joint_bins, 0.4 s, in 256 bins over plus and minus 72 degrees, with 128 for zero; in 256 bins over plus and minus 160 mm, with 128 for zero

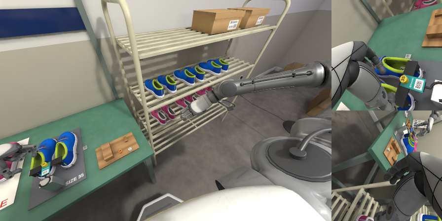R joints 64 102 -82 137 116 -26 -79, 463 -316 157, 44 8 -90, -16 99 1, 70, tips 12 8 134, 25 94 136, 6 94 136, -11 94 131. L joints 42 106 -68 131 78 -22 13, 489 430 150, 1 -2 -100, -84 54 -2, 27, tips 15 -21 123, 17 -81 124, 7 -47 80, -11 -43 71. Torso joints 724. Base. Camera 128 -31 624, 65 -26 -72, -38 -93 0

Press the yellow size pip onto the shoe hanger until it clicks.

128 128 128 128 128 128 128 172 128 128 128 128 128 128 128 128 128 128 128 128 135 129 135 97 219 102 25 101 127 133 132 128 125 131 128 128 128 128 128 128 128 128 128 128
